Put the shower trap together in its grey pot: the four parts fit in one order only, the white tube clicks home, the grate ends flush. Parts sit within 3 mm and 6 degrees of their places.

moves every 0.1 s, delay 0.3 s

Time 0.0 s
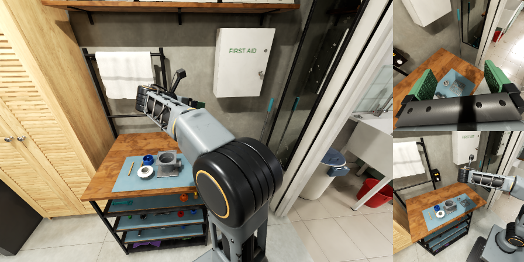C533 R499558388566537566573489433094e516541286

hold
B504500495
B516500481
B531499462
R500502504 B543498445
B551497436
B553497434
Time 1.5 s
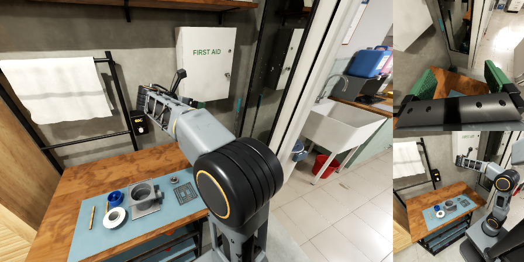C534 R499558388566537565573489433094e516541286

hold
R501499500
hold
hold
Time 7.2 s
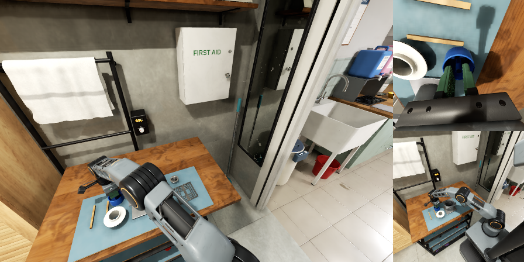C533 R400666360499600500435500576019e465585315

R500500500
R500500500
hold
hold
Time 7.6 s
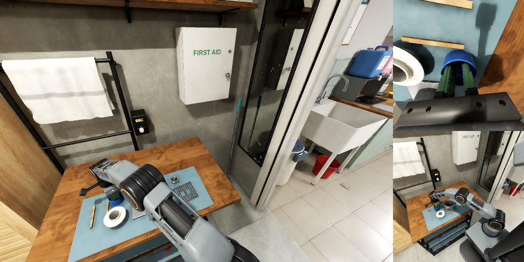C533 R400670360499600500435500576019e465587315

R500500500500500500481
hold
hold
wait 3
R500498500
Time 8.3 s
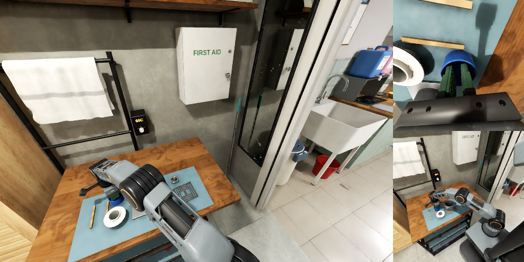C533 R399670360499600500435500576012e465587315

R500490500
R500479500
R501468500
R501460500
R504454500500501500500
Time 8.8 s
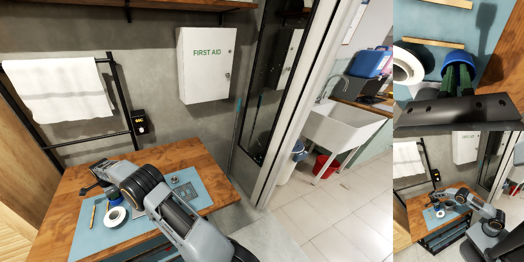C533 R400668360500600500435500576011e465586315

R510451499500503500500
R521455498500507500500
R532462497500510500500
R543474496499513499500
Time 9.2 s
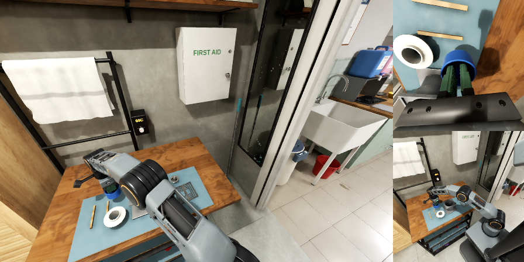C533 R400653360499600500435499576011e468579313

R549485495499516499500
R550493495500517500500
R548497496500516500500
R542503496500513500500
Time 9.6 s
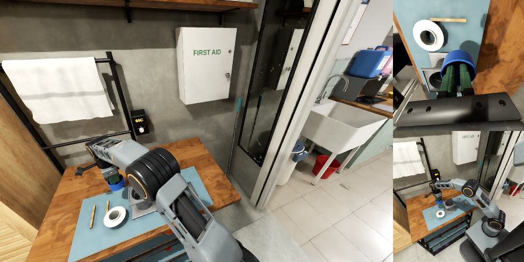C533 R412637359499600500446499584011e478565309

R532509497500510500500
R519515498500506499500
R508516500
R502512500
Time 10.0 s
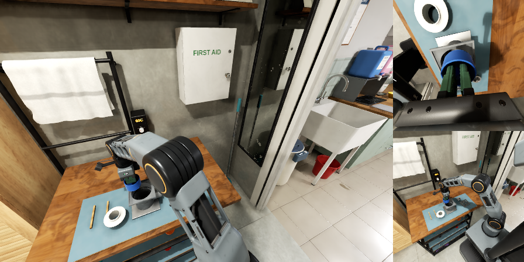C533 R431635357499600501466499594011e491553304

R501505500
hold
hold
hold
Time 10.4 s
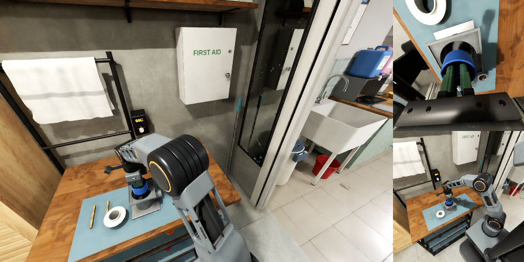C533 R437641356500600501471499596011e493553304

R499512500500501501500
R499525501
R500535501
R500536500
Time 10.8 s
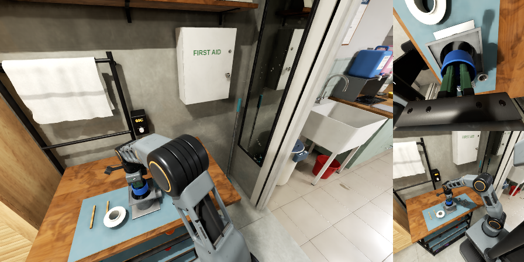C533 R437641356500600501471499596011e493553304

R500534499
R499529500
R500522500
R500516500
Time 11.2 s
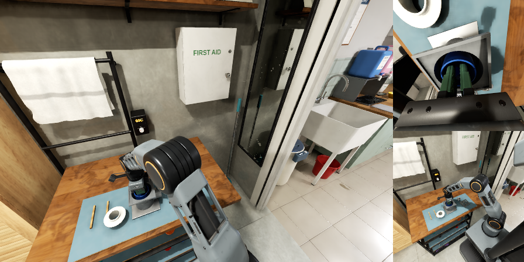C533 R437656356499600500472499596011e489556308

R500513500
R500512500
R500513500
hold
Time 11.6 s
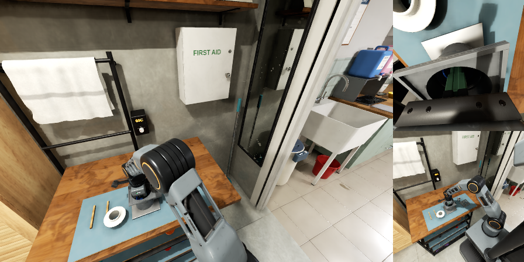C533 R436664356499600501472499596000e485560311

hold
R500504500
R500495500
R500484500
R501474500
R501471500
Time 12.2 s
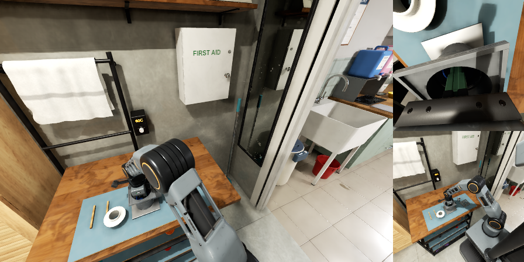C533 R436664356499600501472499596000e485560311

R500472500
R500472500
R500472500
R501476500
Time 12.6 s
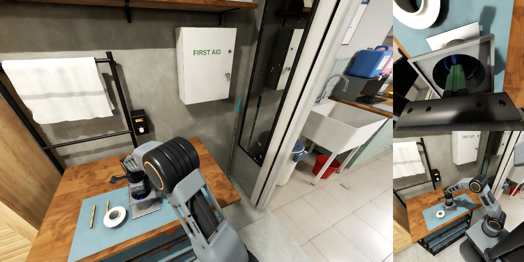C533 R437655356499600501472499596000e489557308

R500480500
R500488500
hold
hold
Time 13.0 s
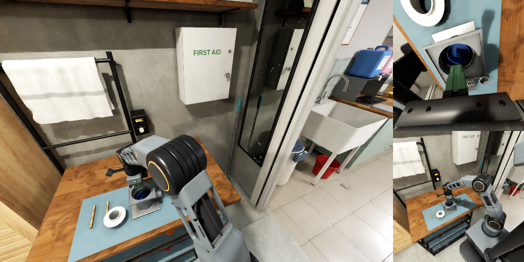C533 R437644356499600501472499596000e492553305

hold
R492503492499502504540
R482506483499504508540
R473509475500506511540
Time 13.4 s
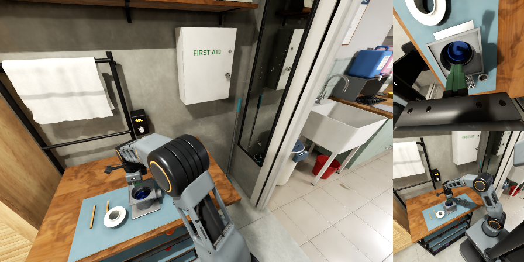C533 R437641356499600501472499596000e493552304

R469511470500507514540
R466512467500508516540
R465512467500509517540
R469514472500509516540
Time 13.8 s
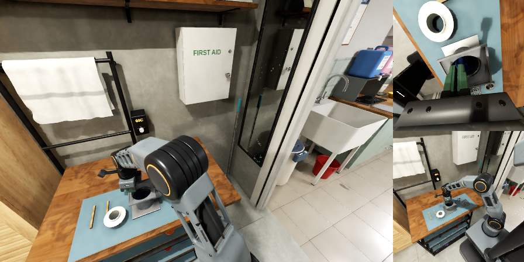C533 R428644349487599501478497598008e492552302

R476516478500508515532
R486517487500506512500
R493516495500505509500
R498511500500503506500
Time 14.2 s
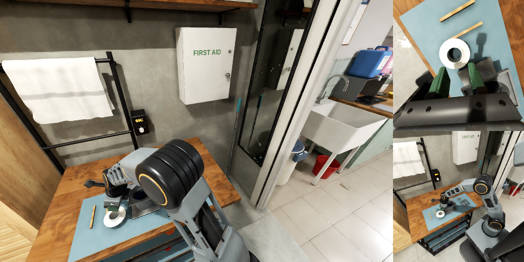C533 R415649336466594504492493599044e490551297

hold
hold
hold
hold
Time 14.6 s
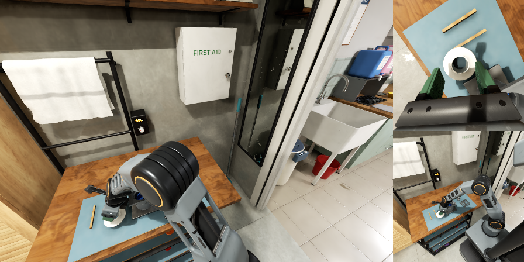C533 R413655334455589506499492600062e488552297

R500503500499500496500
R499505500498500492500
R497508501498500488500
R498509501498500486500
R498510501498500484500
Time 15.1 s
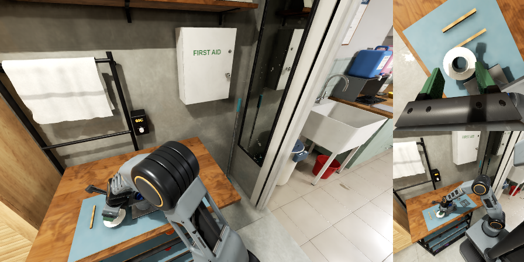C533 R413655334456589506499493600062e488553298

R498509502498500483500
R498509502498500484500
R499508502498500486500
R499507501498500489500
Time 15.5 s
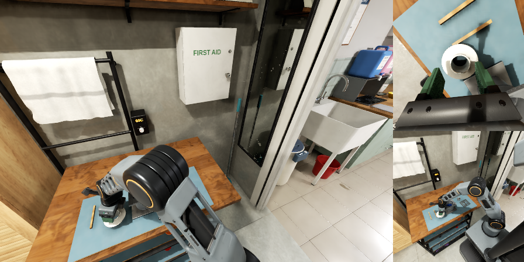C533 R412658334472596503497496600062e482557299

R499508500499500492500
R499510500499500495500
R500512500
R500513500
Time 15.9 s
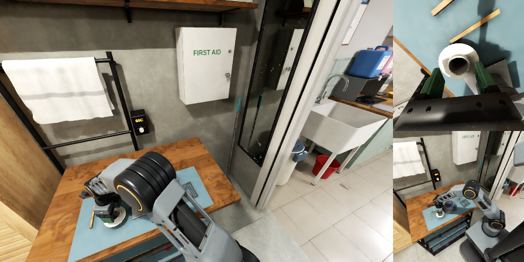C533 R411662335495600500497500600062e475563302

R500512500
R500507500
R500503500
hold
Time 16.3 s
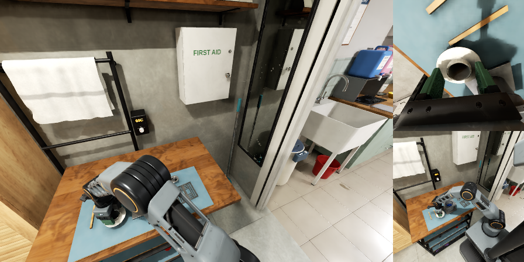C533 R411667335500600499497501600062e472567303

hold
R500500500500500500460
R500500500500500500460
R500500500500500500460
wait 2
R500500500500500500460
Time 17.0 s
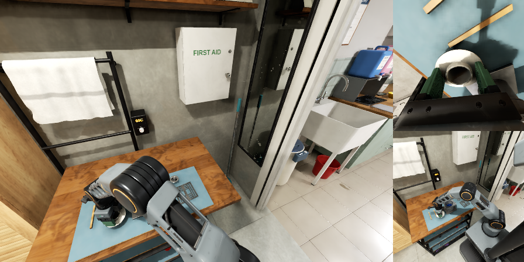C533 R411669335500600499497501600062e471568303

R500500500500500500490
R500500500500500500490
R500498500500500500490
R500490500
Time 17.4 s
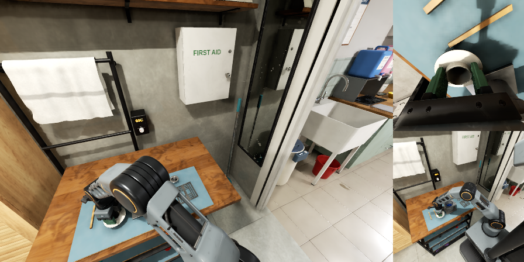C533 R411669335500600499497501600047e471568303

R500479500
R501467501
R502459502
R507454506500502500500
R514453510500504499500
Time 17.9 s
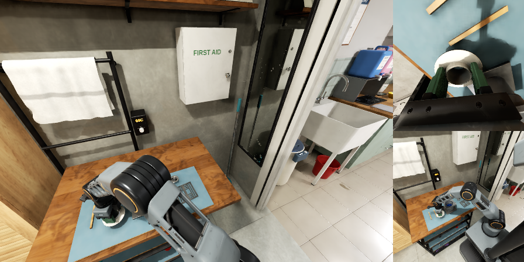C533 R411665335500600500497500600047e473566302

R523458518500506499500
R529465524499508500500
R535475529499510500500
R537482530500511500500
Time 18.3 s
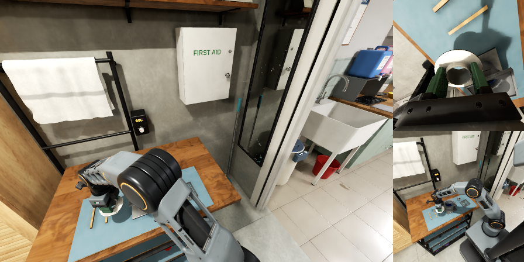C533 R414646337500600500500500600047e480558300

R535491528500510499500
R530499524500509499500
R521511518500506500500
R513520511500504500500
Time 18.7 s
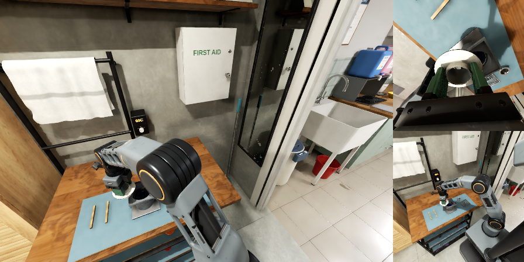C533 R427635348500600499513501599047e490553301

R506526505
R502527502
R500524500
R500521500
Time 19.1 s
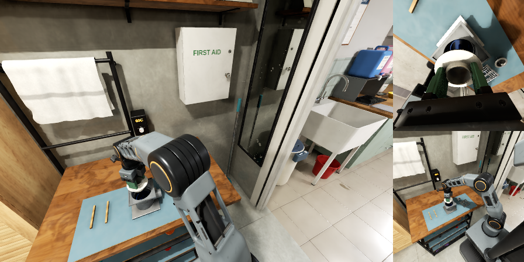C533 R436638356500600499522501597047e493552304

R500512500
R500505500
hold
hold
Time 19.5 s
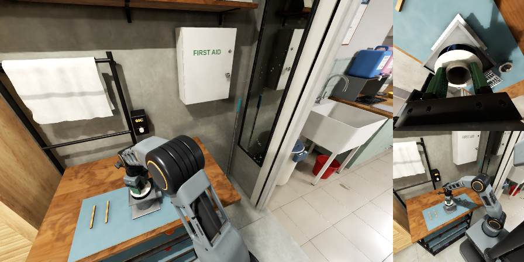C533 R437648357500600499523501597047e490555307

hold
R500503500501500500500
R500506500501500501500
R499509500
R500509500
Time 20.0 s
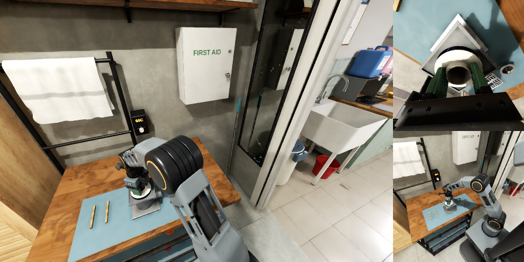C533 R437650357500600499523501597047e490555307

R500509500
R500508500
R500505500
hold
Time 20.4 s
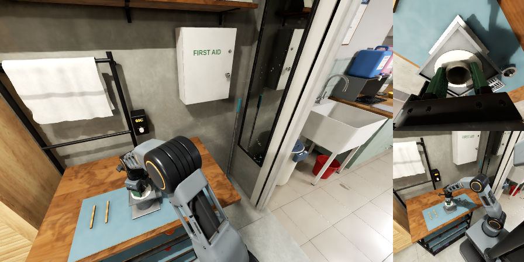C533 R437653356499600500523501597047e489556308

hold
hold
R500505500
R500511500
R500512500
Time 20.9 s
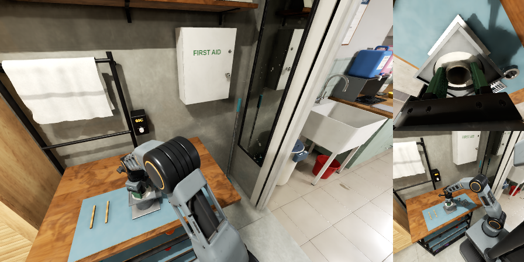C533 R437655356499600499523501597047e488557309

R500510500
R500508500
R500507500
R500506500
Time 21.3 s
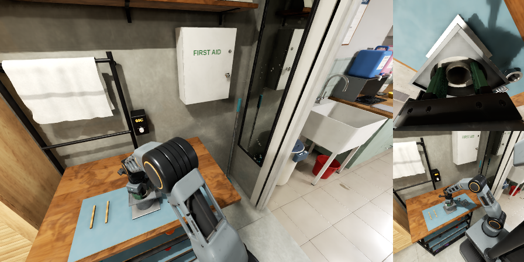C533 R437659356499600499523501597047e487558309

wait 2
R500502500
R500499500
R500498500
hold
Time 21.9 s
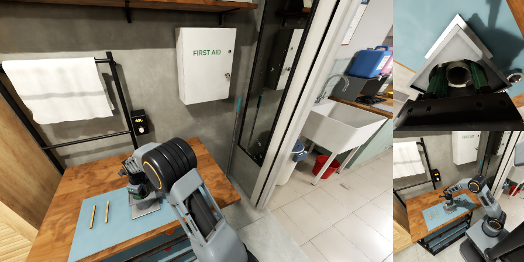C533 R437660357499600499523501597047e486559310

hold
R500498500500500500514
R500498500500500500506
hold
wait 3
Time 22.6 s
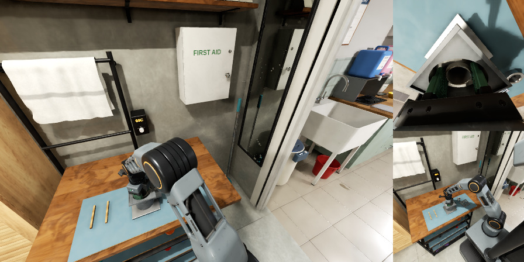C533 R437660356500600499523501597047e487559310

R500493500
R500480500
R501466501
R503456502501501501500
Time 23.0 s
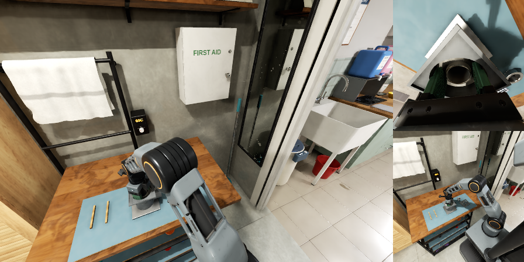C533 R437660356500600499523501597053e487559310

R511459509502504504500
R523473521504507509500
R533494530505509512500
R536511534506511514500
